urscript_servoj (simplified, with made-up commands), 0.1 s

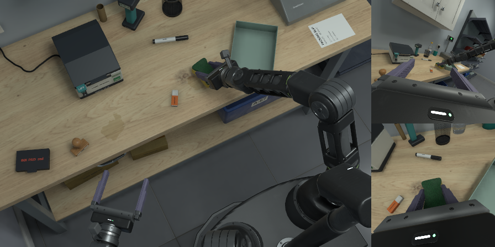R joints -32 32 -23 112 59 -6 116, 648 -78 48, 68 15 -72, 21 -98 0, 50. L joints -28 -48 -74 128 31 60 72, 367 350 227, 74 -67 -7, -66 -74 9, 110. Torso joints 555. Camera -39 369 1577, 33 -17 -93, -48 -88 0
right: servoj([-0.5512, 0.5643, -0.3990, 1.9619, 1.0300, -0.1059, 2.0167])
right: rq_move(138)
left: servoj([-0.4912, -0.8379, -1.2921, 2.2329, 0.5360, 1.0499, 1.2649])
left: rq_move(0)
set_torso([0.555])

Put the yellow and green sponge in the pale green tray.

right: servoj([-0.8682, 0.5903, -0.7838, 1.9461, 1.1561, 0.0894, 1.9869])
right: rq_move(141)
